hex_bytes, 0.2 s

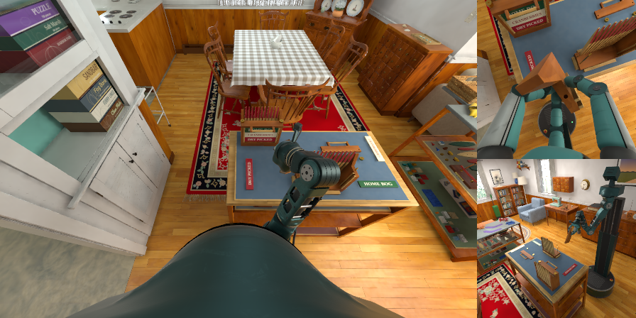R 172 499 363, 16 85 50, 67 28 -69, 9, tips 0 -8 149, 20 12 154, -6 4 149. Base. Camera 1726, 0 81 59, 100 0 0

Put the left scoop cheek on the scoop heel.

92A86A8AA76574685DFF2800800800800800800800800800800800800
